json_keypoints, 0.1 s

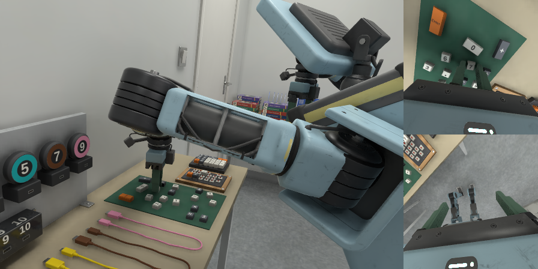R 331 -156 233, 0 0 -100, 0 -100 0, 110. L 555 229 18, 0 0 -100, 63 -78 0, 25. Base. Camera -35 717 398, 64 -72 -27, -73 -68 10
{"right": {"points": [330.5, -155.7, 353.0, 330.5, -90.6, 233.0, 330.5, -220.6, 233.0]}, "left": {"points": [555.4, 229.6, 138.0, 569.5, 211.6, 18.1, 541.3, 246.7, 17.9]}, "base": [0.0, 0.0, 0.000]}

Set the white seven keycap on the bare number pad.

{"right": {"points": [330.5, -155.7, 352.9, 330.6, -90.6, 233.0, 330.5, -220.6, 232.9]}, "left": {"points": [555.4, 229.6, 137.0, 561.7, 221.3, 17.0, 549.1, 236.9, 16.9]}}
